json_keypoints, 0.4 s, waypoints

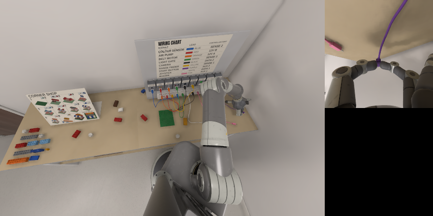R 735 -170 61, 12 -64 -76, 99 4 12, 5, tips 0 -16 158, 30 127 155, 0 12 161, -30 126 156. Base. Head 33 62. Camera -5 191 924, 39 26 -88, 54 -84 0
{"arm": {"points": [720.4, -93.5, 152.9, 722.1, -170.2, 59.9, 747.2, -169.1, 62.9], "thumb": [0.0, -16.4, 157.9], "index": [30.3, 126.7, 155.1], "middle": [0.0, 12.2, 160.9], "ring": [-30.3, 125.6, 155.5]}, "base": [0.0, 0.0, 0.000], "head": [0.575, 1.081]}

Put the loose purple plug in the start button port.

{"arm": {"points": [660.8, -61.6, 237.1, 697.9, -126.0, 142.4, 715.5, -116.9, 145.2], "thumb": [0.0, -8.1, 153.1], "index": [30.3, 125.9, 155.4], "middle": [0.0, 0.0, 154.8], "ring": [-30.3, 125.5, 155.5]}, "base": [0.1, 0.0, 0.000]}
